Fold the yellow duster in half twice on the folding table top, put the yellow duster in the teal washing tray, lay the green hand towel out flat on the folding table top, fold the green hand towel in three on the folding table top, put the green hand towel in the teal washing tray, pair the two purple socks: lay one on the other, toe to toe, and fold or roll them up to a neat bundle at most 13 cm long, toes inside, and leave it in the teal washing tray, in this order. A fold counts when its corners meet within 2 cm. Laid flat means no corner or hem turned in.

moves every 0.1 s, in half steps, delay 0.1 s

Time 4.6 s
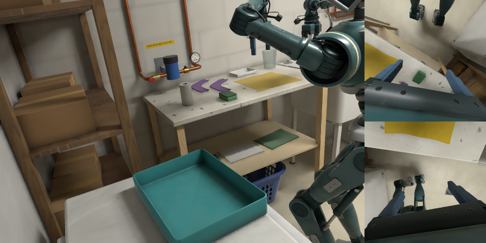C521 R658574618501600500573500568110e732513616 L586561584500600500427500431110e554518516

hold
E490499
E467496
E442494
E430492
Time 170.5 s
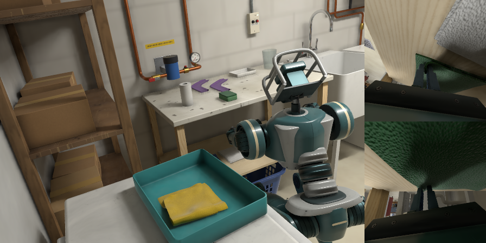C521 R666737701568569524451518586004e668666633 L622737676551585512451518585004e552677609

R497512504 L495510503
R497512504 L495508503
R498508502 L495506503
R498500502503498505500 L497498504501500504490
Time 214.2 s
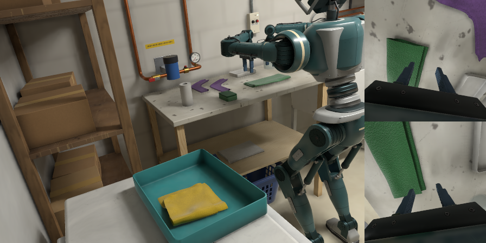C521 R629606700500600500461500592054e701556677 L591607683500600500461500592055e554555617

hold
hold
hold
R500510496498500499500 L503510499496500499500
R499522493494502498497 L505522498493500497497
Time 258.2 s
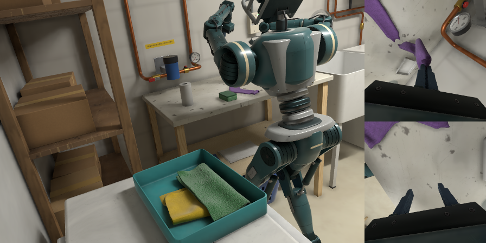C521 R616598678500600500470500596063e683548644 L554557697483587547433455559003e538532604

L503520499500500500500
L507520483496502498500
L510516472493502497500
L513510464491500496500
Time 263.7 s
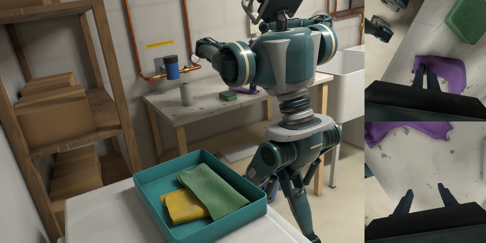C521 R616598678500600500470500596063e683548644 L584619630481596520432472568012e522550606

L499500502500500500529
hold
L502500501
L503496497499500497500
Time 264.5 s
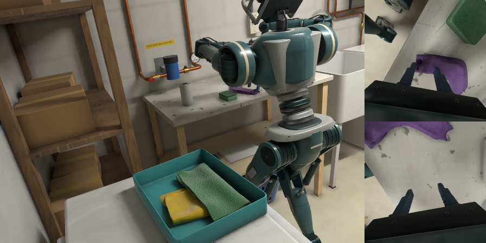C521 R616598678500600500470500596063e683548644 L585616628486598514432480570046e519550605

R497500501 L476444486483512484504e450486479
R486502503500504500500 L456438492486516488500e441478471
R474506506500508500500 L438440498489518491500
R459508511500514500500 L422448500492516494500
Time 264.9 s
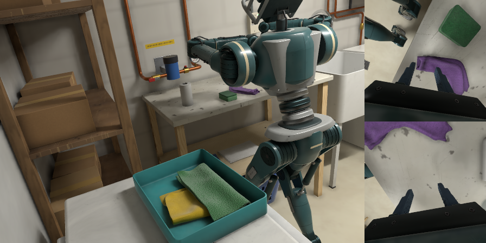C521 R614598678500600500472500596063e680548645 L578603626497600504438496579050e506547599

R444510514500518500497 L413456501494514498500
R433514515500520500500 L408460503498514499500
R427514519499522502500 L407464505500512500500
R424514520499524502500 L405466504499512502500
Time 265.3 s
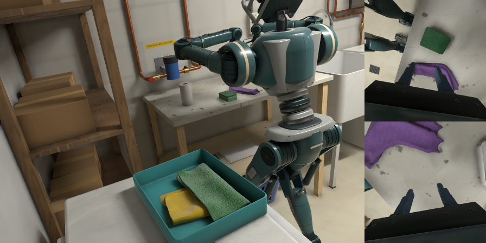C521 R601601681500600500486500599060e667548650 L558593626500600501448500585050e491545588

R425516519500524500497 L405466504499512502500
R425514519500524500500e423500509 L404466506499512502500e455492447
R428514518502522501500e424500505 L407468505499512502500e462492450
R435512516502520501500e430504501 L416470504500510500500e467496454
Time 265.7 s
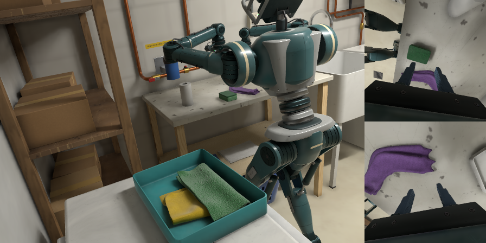C521 R586604685500600499503501600057e654549652 L540586627500600500455500589050e483545579

R446512514500518500500 L428474502500510500500
R460508512500512500500 L449482503
R476504505502508501500 L469490502499504502500
R490502502 L487494501
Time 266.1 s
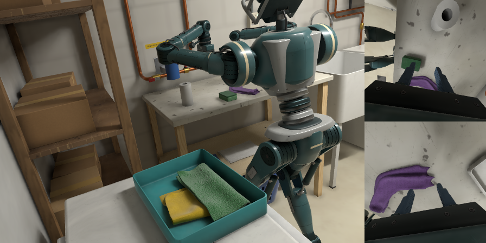C521 R574606688500600499516501599057e640550652 L524581628500600500461500592050e477544571

hold
L500500500
hold
R500502500500500500497
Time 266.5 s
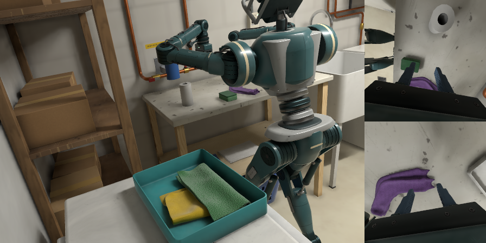C521 R572607689500600500517500598057e639551652 L522580628500600500462500593050e477544571

R506510502
R511520505498500499500
R520536510
R525548513
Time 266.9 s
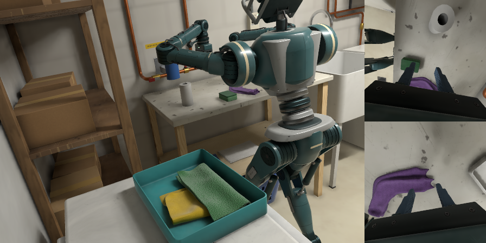C521 R575611690500600499517501598054e640553652 L522580628500600500462500593050e477544571

R524554510498500499500
R518550508497500501497
R511542505
R504534502
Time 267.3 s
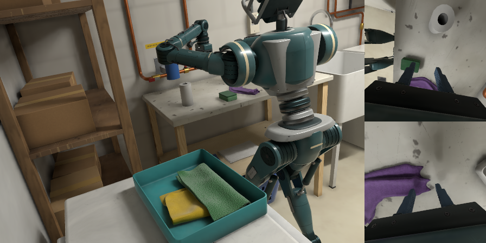C521 R579621691500600498517502598051e643558653 L522580628500600500462500593050e477544571

R500524500e497504501
R500514500
R500506500
R500506500
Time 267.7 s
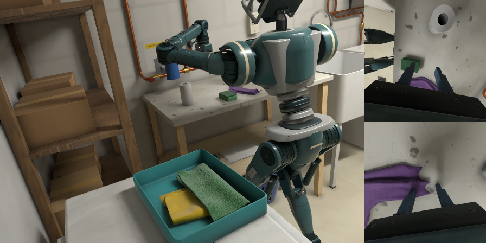C521 R579625691499600498517502598051e643560653 L522580628500600500462500593050e477544571

hold
hold
R500508496501500498491
R498508490501500498480
R498508488
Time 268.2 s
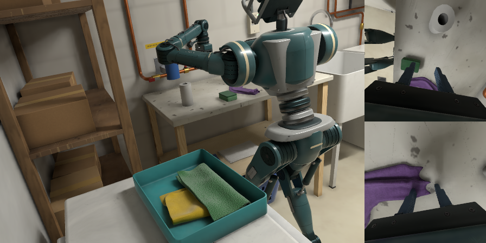C521 R579625690499600498517503598038e643560653 L522580628500600500462500593050e477544571

R499510491503500499483 L499500502
R499510491507500499500
R499508491512500496490
R500510489513500495490
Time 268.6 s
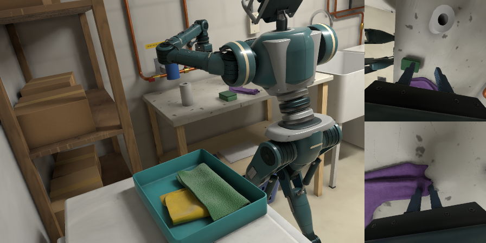C521 R578625688499600501517499599017e644559653 L522580628500600500462500593050e477544571

R500510489515500495494
R499510487510500498495
R500512489
R499510491
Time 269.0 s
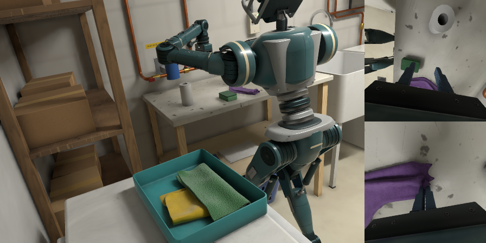C521 R578625686501600510517490598004e646557653 L522580628500600500462500593050e477544571

R501508492
R500500494
R502490496496500498500
R499476497496500500500
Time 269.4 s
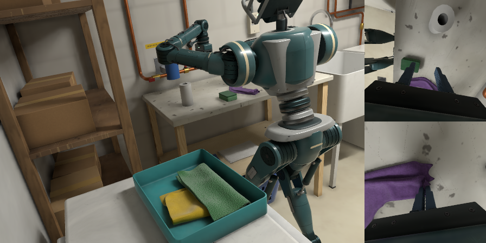C521 R578624685502600509517491598005e646557653 L522580628500600500462500593050e477544571

R499466497496500500500
R501470498496500500500
R501476498496500500500
hold
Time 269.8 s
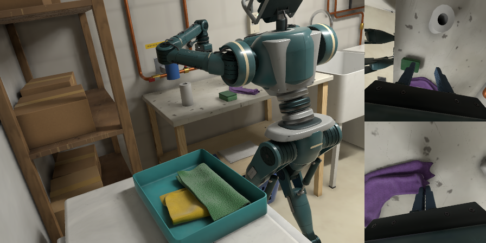C521 R578617684501600505517495598005e646555653 L522580628500600500462500593050e477544571

R500496500
hold
hold
R494500500500498504500
R487498499499494508500
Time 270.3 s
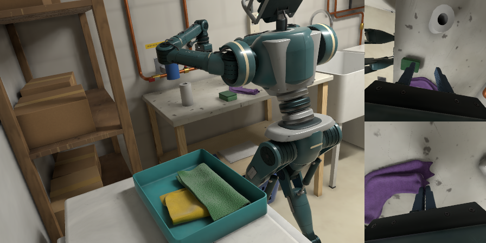C521 R577617684501600505517495598005e646554653 L522580628500600500462500593050e477544571

R478498500498490514500
R468498500498488521500e506506500
R466500499495486522500e502508501
R471504501494488519500
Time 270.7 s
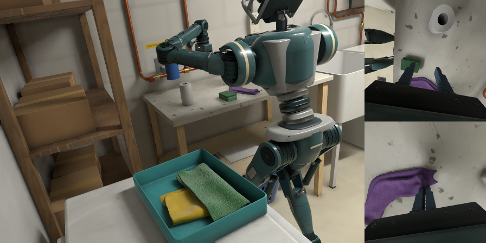C521 R571616684486599502508499600005e648556653 L522580628500600500462500593050e477544571

R482512501491492516500
R491516501491494511500
R497516501491498507500
R501512503492500503500
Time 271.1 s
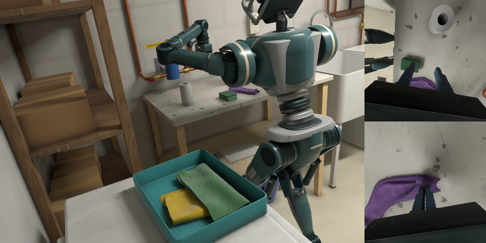C521 R568619684477597494504507600005e648560653 L522580628500600500462500593050e477544571

hold
hold
hold
R500500500501500498506
R500500500501500498525
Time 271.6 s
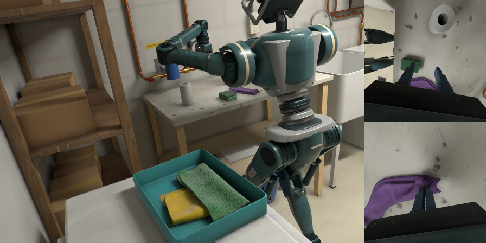C521 R569620684477597492504509600005e647561653 L522580628500600500462500593050e477544571

hold
R501500498500500500524
hold
hold
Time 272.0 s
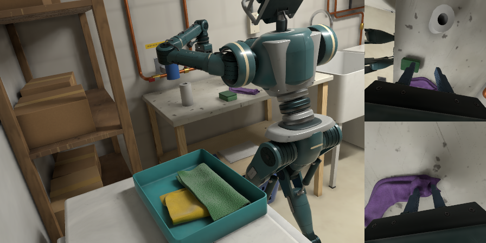C521 R569620684478597493504508600039e647561653 L522580628500600500462500593050e477544571

R500496504503498499500
R502490512505500498500
R501482518509502495500
R500476520509504493511
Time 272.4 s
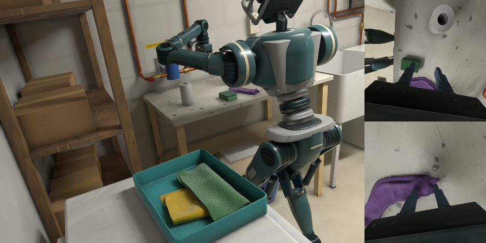C521 R569619685479598495504506600040e647560653 L522580628500600500462500593050e477544571

R498466514507506488500
R498462506506510481514
R494464498502514479500
R495468491498514480504
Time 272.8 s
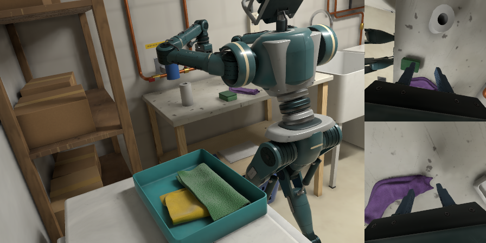C521 R568611688490599502510499599060e640554652 L522580628500600500462500593050e477544571

R495476491495510485500
R496486494498506490500
hold
hold
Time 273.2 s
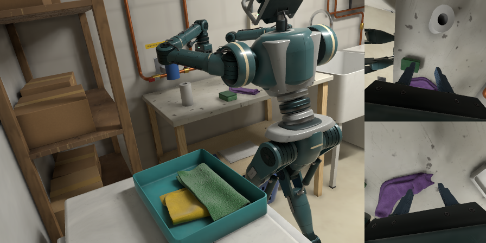C521 R568607687500600500517500599064e634551651 L522580628500600500462500593050e477544571

hold
R501510503498500499500
R500522504496498500497
R501540507493496501500e494516500
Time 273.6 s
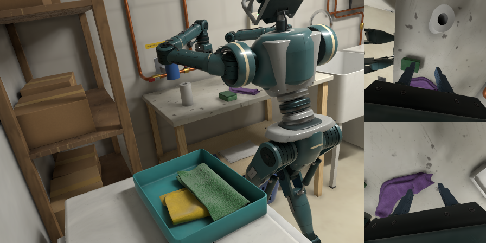C521 R568607687500600500517500599064e634552651 L522580628500600500462500593050e477544571

R502552510493494501500
R502556510495494502500
R503550508496496500500
R502540505
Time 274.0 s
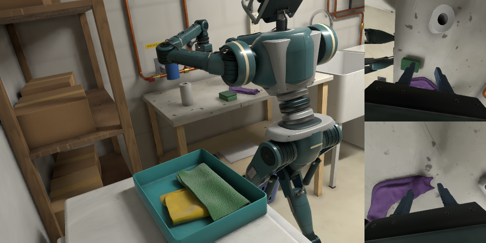C521 R568618689499600495513506599061e632557651 L522580628500600500462500593050e477544571

R499532502
R500522500
R500514500
R500510500
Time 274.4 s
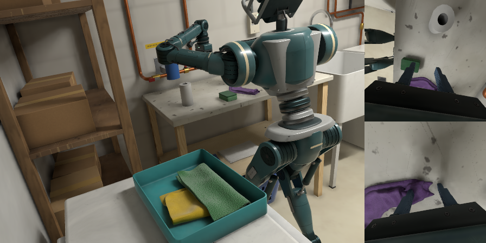C521 R568625690500600494512506599060e630561651 L522580628500600500462500593050e477544571

hold
hold
R500512496497500501490
R499512491497500501480
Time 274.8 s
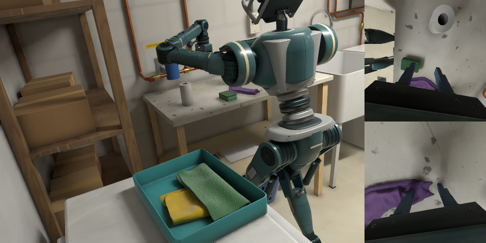C521 R568625690500600494512506599061e630561651 L522580628500600500462500593050e477544571

R498512484496500500500
R497512481494500500479
R498512484494500500500
R499512487493500501490
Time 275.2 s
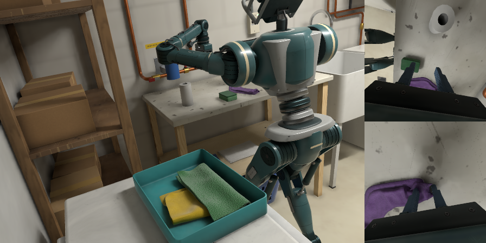C521 R568625687499600492512508599030e631561651 L522580628500600500462500593050e477544571

R500512485491500501490
R500512485491500501490
R498512484494500500490
R499512487498500499493
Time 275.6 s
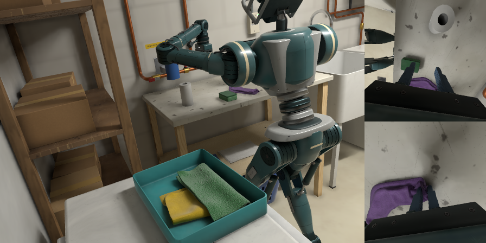C521 R567625685498599487513513598011e631562651 L522580628500600500462500593050e477544571

R499514487505500498495
R500516489510500498500
R500514489507500499500
R499512491
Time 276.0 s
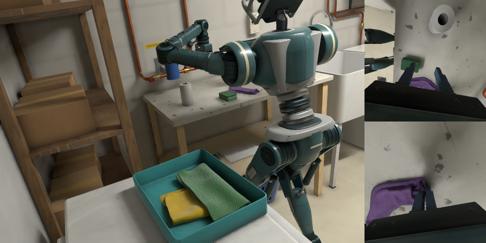C521 R567625683499600492513508599006e633561652 L522580628500600500462500593050e477544571

R499508491501500498490
R501500487503500497500e506488502
R500486485507500499500
R498472480512500498500
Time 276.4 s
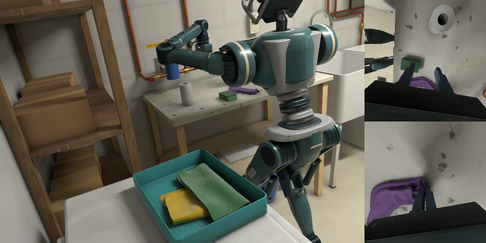C521 R567624681500600494513506599005e635560652 L522580628500600500462500593050e477544571

R496464479512500498500
R498466480512500498500
R498472484509500499500
R498482488505500498500
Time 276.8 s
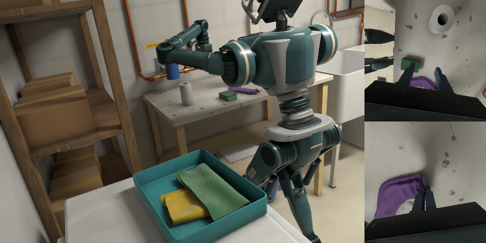C521 R567616676500600504513496599005e638554652 L522580628500600500462500593050e477544571

R500492496503500499500
hold
hold
R500500500
hold
